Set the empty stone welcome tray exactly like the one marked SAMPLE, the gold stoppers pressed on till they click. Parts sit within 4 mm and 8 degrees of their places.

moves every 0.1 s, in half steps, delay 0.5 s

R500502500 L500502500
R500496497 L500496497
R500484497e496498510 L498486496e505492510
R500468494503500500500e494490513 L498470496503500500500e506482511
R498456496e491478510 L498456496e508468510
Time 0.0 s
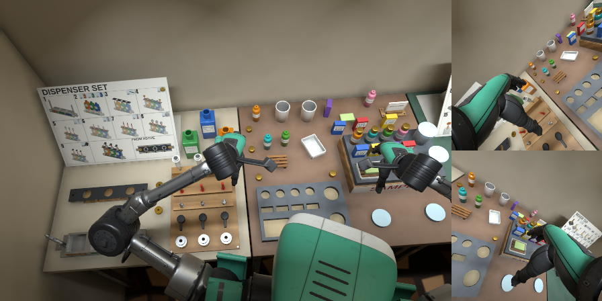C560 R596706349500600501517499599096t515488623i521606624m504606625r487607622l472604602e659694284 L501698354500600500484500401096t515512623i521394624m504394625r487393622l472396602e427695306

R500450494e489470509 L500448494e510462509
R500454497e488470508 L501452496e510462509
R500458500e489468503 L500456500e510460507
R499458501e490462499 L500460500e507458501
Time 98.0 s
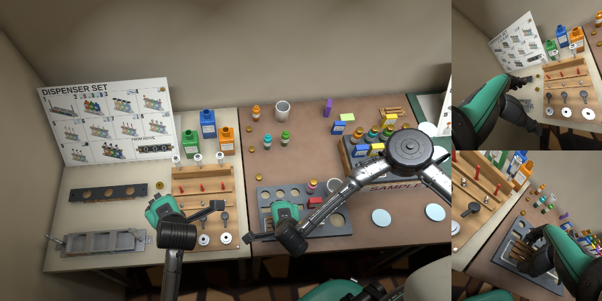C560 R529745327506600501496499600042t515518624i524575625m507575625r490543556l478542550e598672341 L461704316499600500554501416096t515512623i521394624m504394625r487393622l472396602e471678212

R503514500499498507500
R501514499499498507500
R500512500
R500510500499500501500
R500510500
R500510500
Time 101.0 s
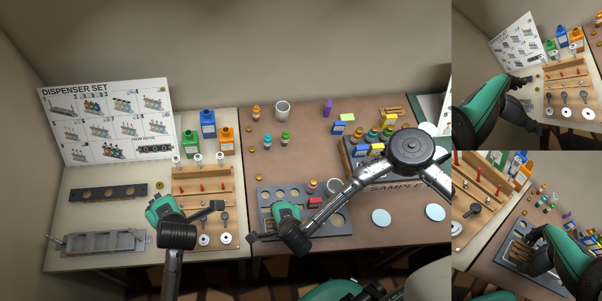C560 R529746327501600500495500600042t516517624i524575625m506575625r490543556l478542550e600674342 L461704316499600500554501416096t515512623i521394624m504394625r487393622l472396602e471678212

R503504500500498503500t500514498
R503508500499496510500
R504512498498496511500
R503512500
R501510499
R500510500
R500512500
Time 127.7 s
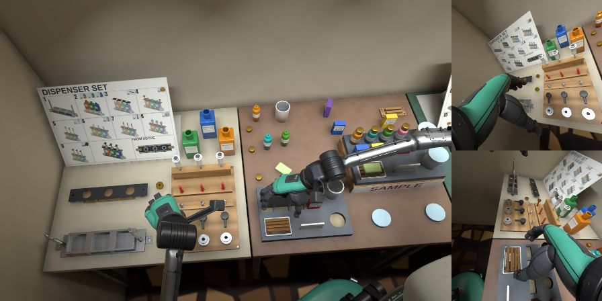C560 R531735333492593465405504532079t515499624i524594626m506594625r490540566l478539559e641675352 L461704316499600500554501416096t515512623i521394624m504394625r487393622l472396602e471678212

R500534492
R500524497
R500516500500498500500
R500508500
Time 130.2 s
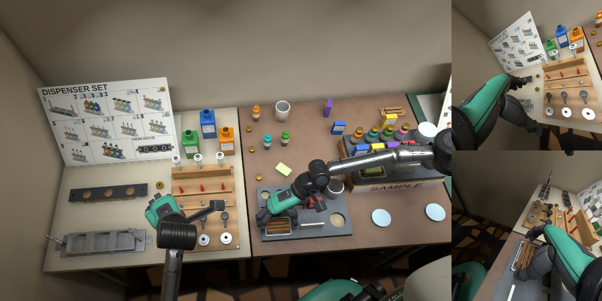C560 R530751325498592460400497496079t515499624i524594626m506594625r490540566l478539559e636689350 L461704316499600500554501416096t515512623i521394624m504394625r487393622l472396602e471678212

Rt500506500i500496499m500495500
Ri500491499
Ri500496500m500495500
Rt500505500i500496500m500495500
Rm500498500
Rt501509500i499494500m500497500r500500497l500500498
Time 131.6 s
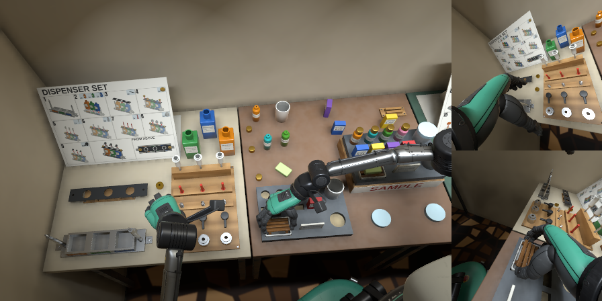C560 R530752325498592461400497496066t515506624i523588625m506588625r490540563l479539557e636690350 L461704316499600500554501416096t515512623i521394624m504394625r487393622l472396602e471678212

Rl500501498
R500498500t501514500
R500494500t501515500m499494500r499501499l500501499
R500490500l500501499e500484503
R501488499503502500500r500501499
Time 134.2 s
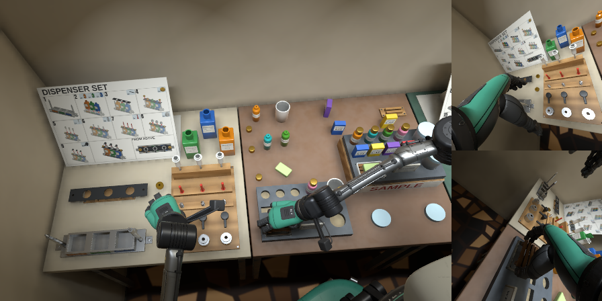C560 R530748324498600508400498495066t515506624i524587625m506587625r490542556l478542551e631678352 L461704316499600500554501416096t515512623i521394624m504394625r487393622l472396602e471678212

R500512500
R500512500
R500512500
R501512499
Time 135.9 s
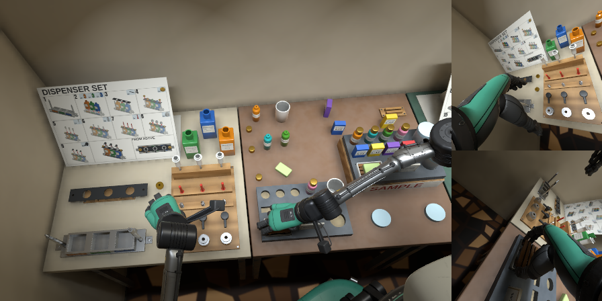C560 R530752324497600509400498494066t514506624i524587625m506587625r490542556l478542551e630680352 L461704316499600500554501416096t515512623i521394624m504394625r487393622l472396602e471678212

Rt500496500i500503500m500503500
Rt501495500
hold
Rt500498500
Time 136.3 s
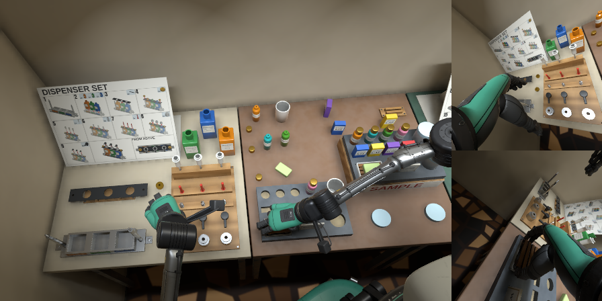C560 R530752324497600509400497494070t514504624i524589625m506589625r490542556l478542551e630680352 L461704316499600500554501416096t515512623i521394624m504394625r487393622l472396602e471678212

Rt500501500i500501500r500500503l501498502
Rt500502500r500499504l500499503
R500500500r500497504l501498506
R500494500r500499505l500499504
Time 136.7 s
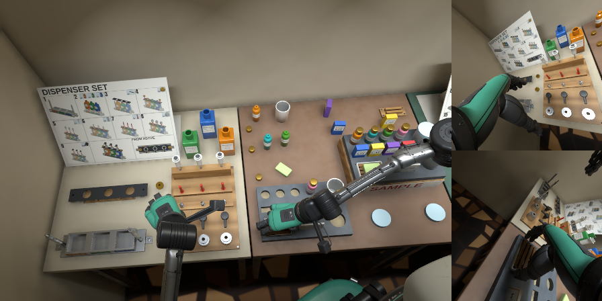C560 R530752324497600509400497494078t515499624i524592625m506592625r490542556l478542551e630680352 L461704316499600500554501416096t515512623i521394624m504394625r487393622l472396602e471678212

R500488500r500499505l500500503
R501482499r500501503l500500502
R500478500r500500502
R500480500r500500502l501499502
R500488500
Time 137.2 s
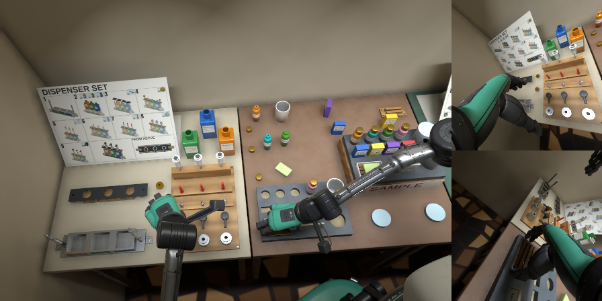C560 R530752324497600509400497494077t515500624i524593625m506592625r490541560l478540554e630680352 L461704316499600500554501416096t515512623i521394624m504394625r487393622l472396602e471678212

hold
hold
hold
R499502501499500499500t500501500i500499500
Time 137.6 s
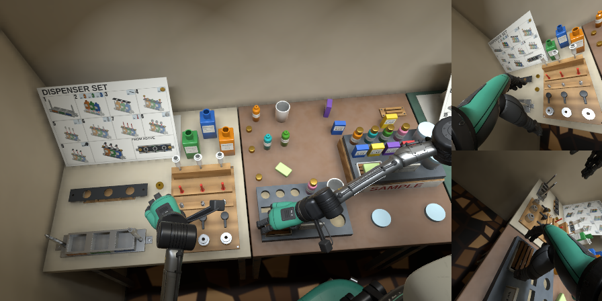C560 R530748324497600509400497494077t515501624i524593625m506592625r490540564l478540558e631678352 L461704316499600500554501416096t515512623i521394624m504394625r487393622l472396602e471678212

R497506506496498499500t500505501i500497501m500498500r500500499
R495508509494498497500t500501500i500498500m500499500r500500501
R496508510493498496500t500502500r499500500
R495508509493498496500t500505500i500497500m500497500r500500499l500500499
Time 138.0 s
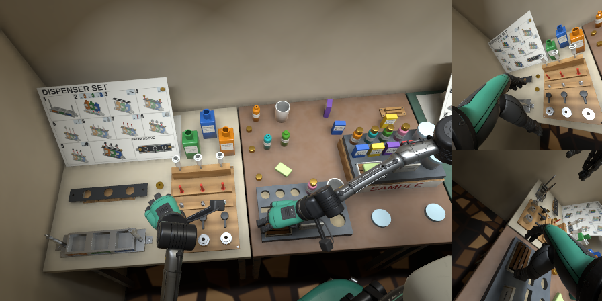C560 R530747324497600509400497494077t515501624i524593625m506592625r490540566l479539559e631677352 L461704316499600500554501416096t515512623i521394624m504394625r487393622l472396602e471678212

R495510509493498496500t500499500i500499500m500499500r500501500l500500501
R495512506494500497500t500502500i500498500m500498500r501500500l500500501
R496512504t500499500i500501500r500500501l500500501
R500512503
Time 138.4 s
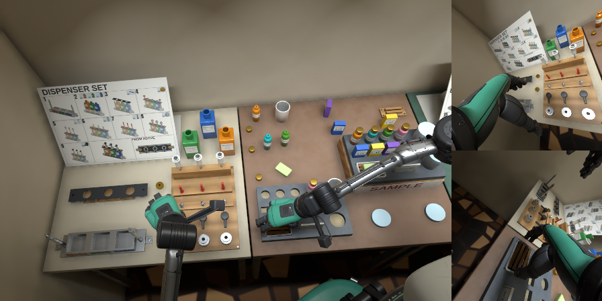C560 R529747325498600506400499493072t515503625i524590626m506591625r490540566l479539559e631677352 L461704316499600500554501416096t515512623i521394624m504394625r487393622l472396602e471678212

R501512501i500501500
R503510500
R506506500
R508504500
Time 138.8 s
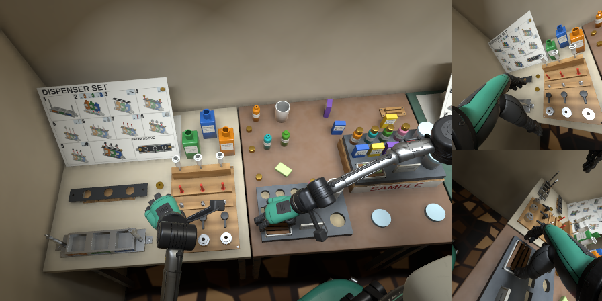C560 R528749326500600502400500493069t515505625i524588625m506589625r490540566l479539560e630677352 L461704316499600500554501416096t515512623i521394624m504394625r487393622l472396602e471678212

R510502501e509488502
R510502501
hold
R503502500
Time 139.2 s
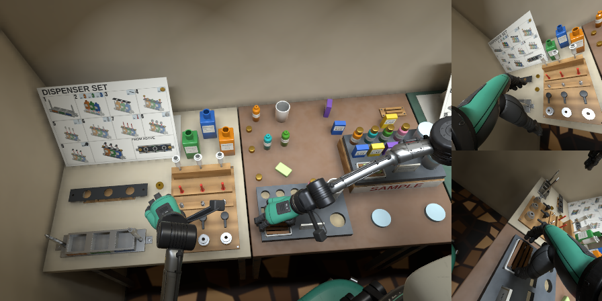C560 R528751326500600502400500493069t515505625i524589625m506589625r490540566l479539560e629678352 L461704316499600500554501416096t515512623i521394624m504394625r487393622l472396602e471678212

hold
hold
R499502499
R496502499
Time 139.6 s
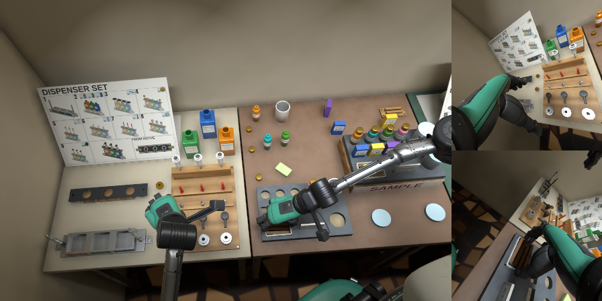C560 R530751327500600502400500493069t515505625i524589625m506589625r490540566l479539560e631677352 L461704316499600500554501416096t515512623i521394624m504394625r487393622l472396602e471678212

R493504499
R493506499
R496508499
R500506500
R504504501
R508502500
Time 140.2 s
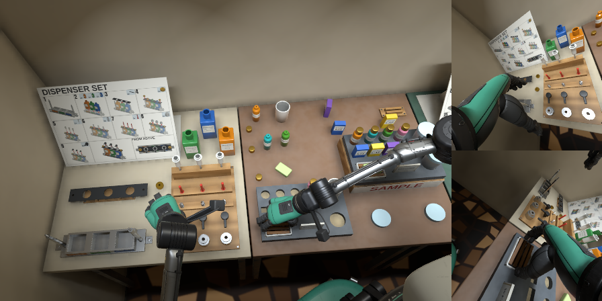C560 R530751327500600502400500493069t515505625i524590625m506589625r490540566l479539560e631677352 L461704316499600500554501416096t515512623i521394624m504394625r487393622l472396602e471678212

R510502501
R510500501
hold
R503502500
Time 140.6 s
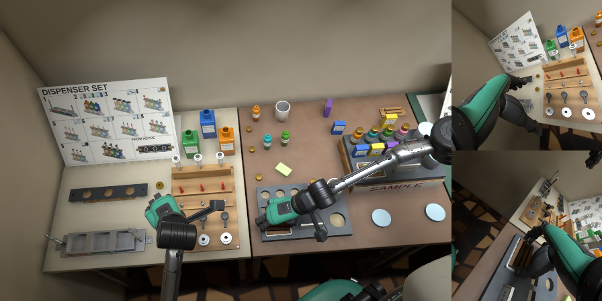C560 R529752327500600502400500493069t515505625i524590625m506589625r490540566l479539560e630678352 L460704316499600500554501416096t515512623i521394624m504394625r487393622l472396602e471678212

hold
hold
R500492500t500504500i500495500m500494500
R501482501500502500500t500509500i500489500m500489500
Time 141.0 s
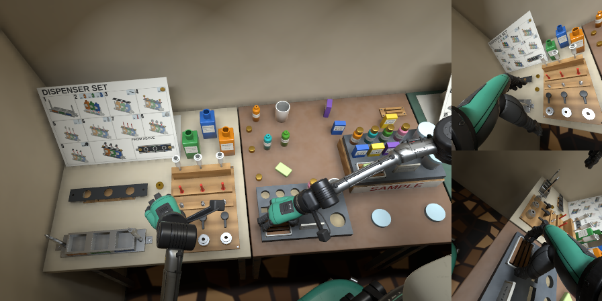C560 R531752327500600502400500493069t515505625i524590625m506589625r490540566l479539560e632678352 L461704316499600500554501416096t515512623i521394624m504394625r487393622l472396602e471678212

R502474510500512500500t500510500m500495500
R504474517500522500500t500503500i500495500m500495500
R504476525499532501500t500503500i500498500
R506482529500536500500t500500499m500498500
R505488531500540500500t500506499i500496499m500497499r500500498l500500498
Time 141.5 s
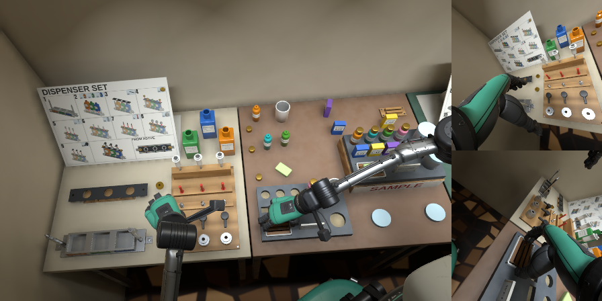C560 R531750327500600502400500493065t515507625i524587625m506586625r490540566l479539560e632678352 L460704316499600500554501416096t515512623i521394624m504394625r487393622l472396602e471678212

R505490531500540500500t500499500i500499500m500499500r500500499l500500499e503494500
R505492531500540500500t500501500r500500501e500494500
R505492531500540500500t500499500r500500501l501500501e497494500
R505496531500540500500i500501500
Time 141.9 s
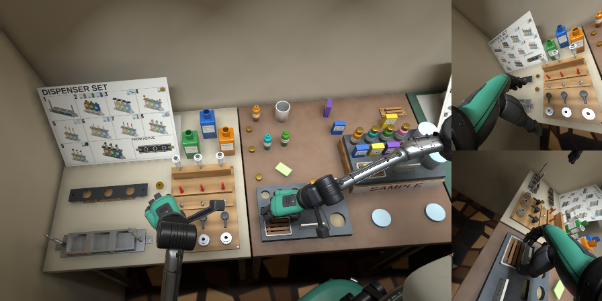C560 R532745331500600501400500510051t515513625i524579626m506579625r490540566l479539560e634676352 L461704316499600500554501416096t515512623i521394624m504394625r487393622l472396602e471678212

R505496531501540501500
R505498531503540500500
R505498531501540499500
R505498531500540500500
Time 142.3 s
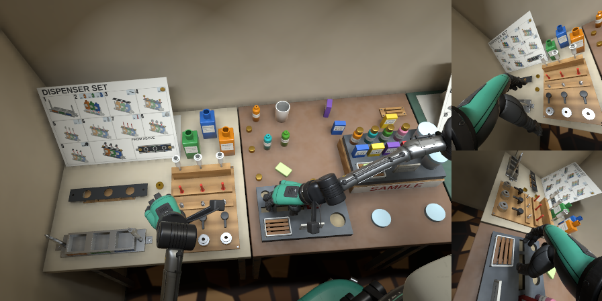C560 R533743337500600501407500537048t515515624i524578625m506578625r490540566l478539559e636676352 L461704316499600500554501416096t515512623i521394624m504394625r487393622l472396602e471678212

R505500531500540500500
R507502531500540500500e483496498
R506502532500540500500e480494498
R505502531500540500500
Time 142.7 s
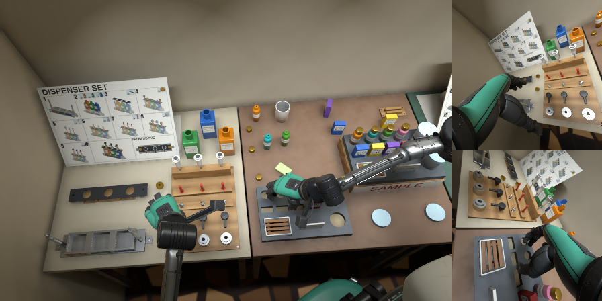C560 R534742343500600501421499561048t515515624i524578625m506578625r490540566l479539560e635677352 L461704316499600500554501416096t515512623i521394624m504394625r487393622l472396602e471678212

R505504531501540499500
R505502531501540499500
R505502531500540500500
R506504529500540500500
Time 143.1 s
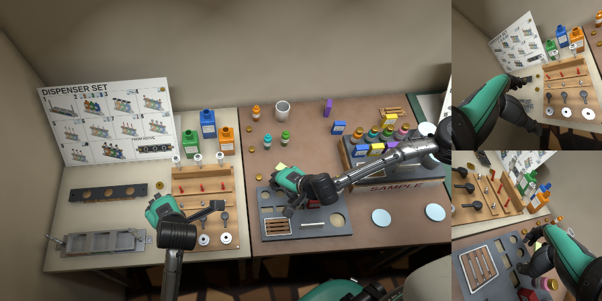C560 R535741350499600501441499581048t515515624i524578625m506578625r490540566l479539560e632678352 L461704316499600500554501416096t515512623i521394624m504394625r487393622l472396602e471678212

R507506531500540500500e474500496
R506506532500540500500e474498496
R505506531500540500500
R505508531501540499500
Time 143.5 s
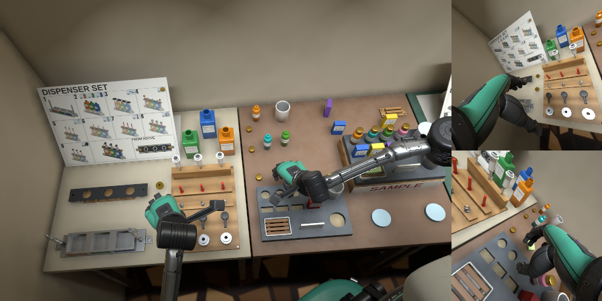C560 R536741356500600501466499594048t515515624i524578625m506578625r490540566l479539560e628679351 L460704316499600500554501416096t515512623i521394624m504394625r487393622l472396602e471678212

R505508531501540499500
R505508531500542500500
R505510531500542500500
R505512531500540500500
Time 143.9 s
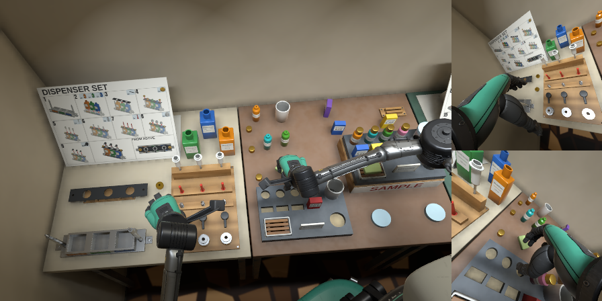C560 R537742362499600501494499600048t515515624i524578625m506578625r490540566l479539560e623679351 L461704316499600500554501416096t515512623i521394624m504394625r487393622l472396602e471678212

R506514532501538499500
R507516531501540501500e472504489
R504520528501540501500e470504486
R504524525500534500500
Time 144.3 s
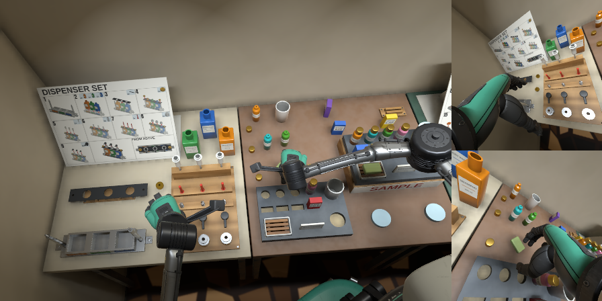C560 R538743369499600501522500597048t515515624i524578625m506578625r490540566l479539560e618682349 L461704316499600500554501416096t515512623i521394624m504394625r487393622l472396602e471678212

R504528522500528500500
R502528515500518500500
R502528507
R501520501
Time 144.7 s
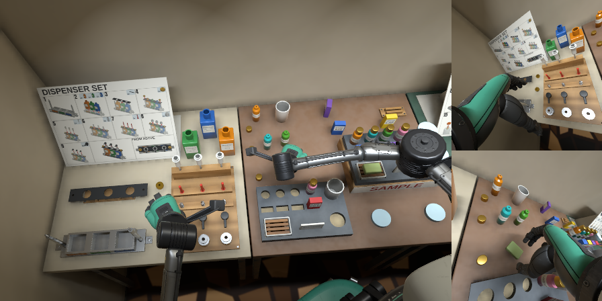C560 R539745375499600501549499587048t515515624i524578625m506578625r490540566l479539560e612684347 L460704316499600500554501416096t515512623i521394624m504394625r487393622l472396602e471678212

R500512500
hold
R500506500
hold
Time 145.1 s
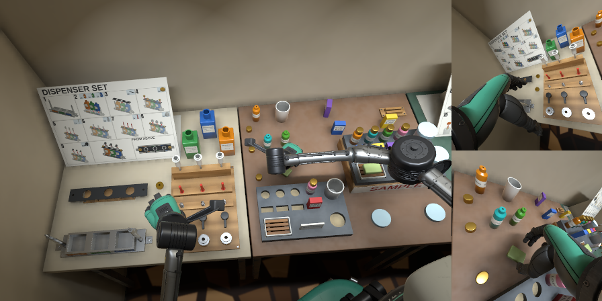C560 R540750379499600501563500578048t515515624i524578625m506578625r490540566l479539560e607687344 L460704316499600500554501416096t515512623i521394624m504394625r487393622l472396602e471678212

R500502500500502500500
hold
hold
hold
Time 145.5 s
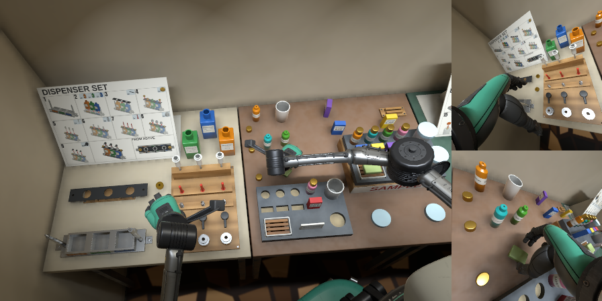C560 R540752379499600501563500578048t515515624i524578625m506578625r490540566l479539560e606688344 L461704316499600500554501416096t515512623i521394624m504394625r487393622l472396602e471678212

R499516499t500501500
R497528497500502500500t500506500i500497500m500497500r500500499l500500499
R497532497t500502500i500498500m500498500r500500499l500501500
R497524500t500502500l500501500
R499520499t500507499i500496499m500496499r500500499l500500499
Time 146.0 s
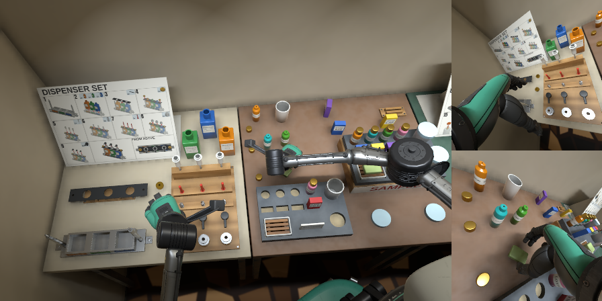C560 R540752379499600501563500577048t515515624i524578625m506578625r490540566l479539560e606688343 L461704316499600500554501416096t515512623i521394624m504394625r487393622l472396602e471678212

R500514500t500502500i500499500m500499500r500500501l500499500
Rt500506499i500497499m500497499r500500499l500500499
Rt500497501i500500501m500501501r500500501l500500501
Rm500501500
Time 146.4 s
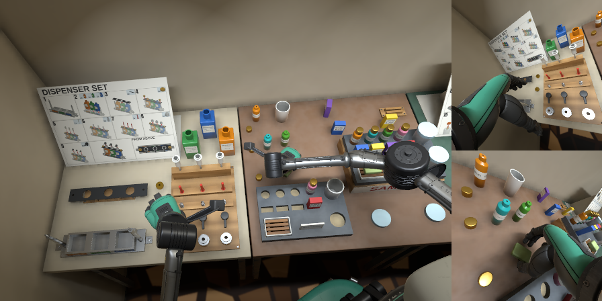C560 R539757379500600501564499577043t515518624i524577625m506576625r490540566l479539559e605690342 L460704316499600500554501416096t515512623i521394624m504394625r487393622l472396602e471678212

R500502500
Rt500498500
Rt500506500i500494500m500495500
hold
Ri500494500
Rt500501499i500498499m501500500
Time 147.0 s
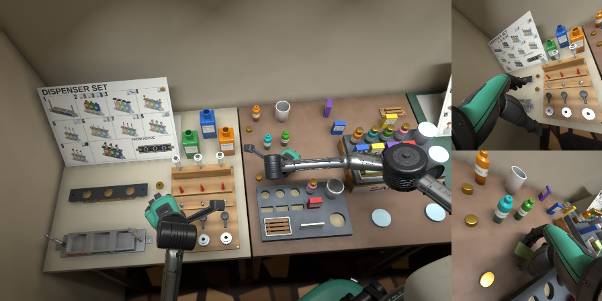C560 R539759379499600501564499577039t515520625i524574626m506575625r490540566l478539560e604692341 L461704316499600500554501416096t515512623i521394624m504394625r487393622l472396602e471678212

Rt500506499i499496499m500498500r500500499l500500499
Rt501511497i499494498m500496498r500500497l501500497
Rt501513497i499493498m499495498
Rr500500497l501501497
Rt501512497i499492498m500495499r500500497l501500497
